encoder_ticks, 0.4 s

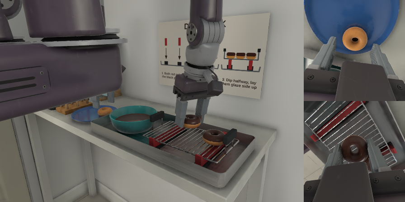R joints 11 30 35 116 -76 -13 0, 346 -195 84, 9 20 -97, 90 -43 -1, 50. L joints 2 43 22 116 -50 0 148, 359 200 57, -1 0 -100, 99 17 -1, 71. Torso joints 797. Base. Camera -111 -473 298, 71 64 -29, 66 -75 -4
2174,2390,2444,3364,1188,1900,2045,50,2072,2538,2295,3363,1479,2049,3728,71,797,0,0,2048

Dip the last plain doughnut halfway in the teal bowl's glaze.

2177,2397,2469,3338,1203,1899,2027,50,2068,2511,2376,3303,1482,2055,3729,71,797,0,0,2048
